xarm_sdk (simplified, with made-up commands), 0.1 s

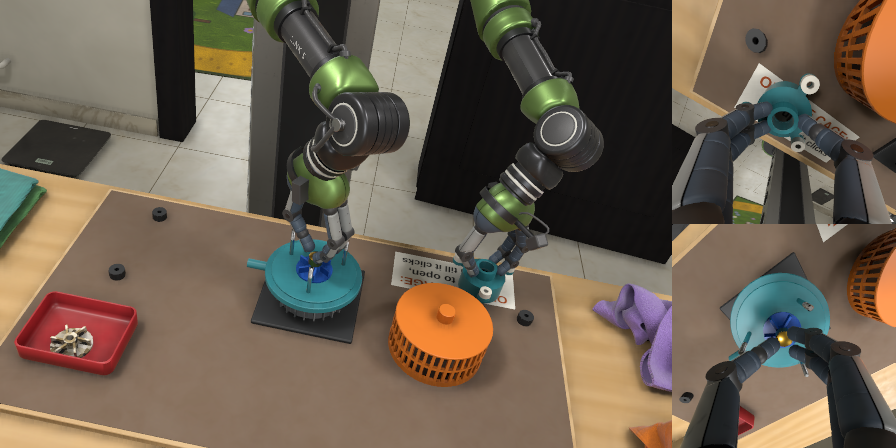R 490 -38 118, 6 8 -100, 68 73 10, 8, tips 0 -13 145, 12 12 147, -12 12 146. L 477 235 72, -1 5 -100, 26 -96 -5, 26, tips 0 23 145, 12 -21 146, -12 -21 146. Base. Camera 1149 -153 740, -74 16 -65, 10 99 12
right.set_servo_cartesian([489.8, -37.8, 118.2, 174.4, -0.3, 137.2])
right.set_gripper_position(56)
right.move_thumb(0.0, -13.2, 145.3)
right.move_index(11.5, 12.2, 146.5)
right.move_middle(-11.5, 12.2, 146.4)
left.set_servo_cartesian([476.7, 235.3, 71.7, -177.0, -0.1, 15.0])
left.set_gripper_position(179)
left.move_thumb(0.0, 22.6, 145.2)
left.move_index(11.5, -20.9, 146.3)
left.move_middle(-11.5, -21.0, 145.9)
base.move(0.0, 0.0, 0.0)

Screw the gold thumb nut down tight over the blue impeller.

right.set_servo_cartesian([490.4, -38.6, 118.4, 175.2, 0.4, 170.7])
right.set_gripper_position(58)
right.move_thumb(0.0, -13.1, 145.2)
right.move_index(11.5, 11.7, 145.9)
right.move_middle(-11.5, 12.0, 146.5)
left.set_servo_cartesian([476.6, 235.0, 72.2, -177.0, -0.1, 15.0])
left.set_gripper_position(76)
left.move_thumb(0.0, 14.3, 142.4)
left.move_index(11.5, -13.6, 144.3)
left.move_middle(-11.5, -15.9, 144.9)
base.move(-0.1, 0.1, 0.0)
